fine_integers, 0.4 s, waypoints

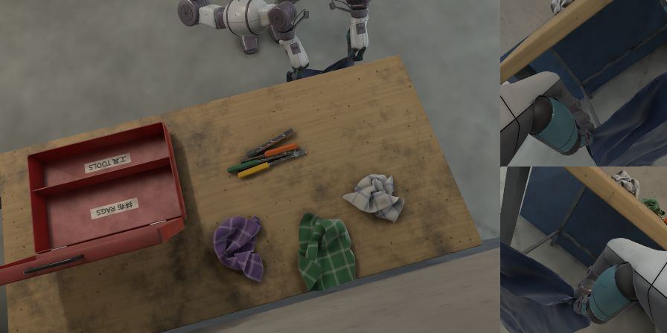R 700 -63 650, 10 -1 -100, 99 8 9, 0, tips 21 42 153, 30 59 154, 6 57 153. L 700 176 654, 11 -1 -99, -99 9 -11, 0, tips 22 -45 153, 31 -61 154, 8 -58 153. Base. Camera 1444 -446 2020, -29 5 -96, 30 95 -4
69972,-6279,64969,20748,22536,890,0,2143,4231,15313,2978,5891,15368,575,5696,15269,69973,17561,65438,-20652,22666,-1235,0,2160,-4478,15335,3107,-6086,15440,768,-5843,15324,0,0,0

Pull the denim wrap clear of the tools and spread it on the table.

70747,-7776,80959,21192,21374,1488,0,2518,7366,14068,2824,3936,14457,675,5019,14880,71570,16325,81449,-20208,22498,-2030,0,2522,-7812,13940,2819,-4003,14414,685,-5047,14899,-4,0,0
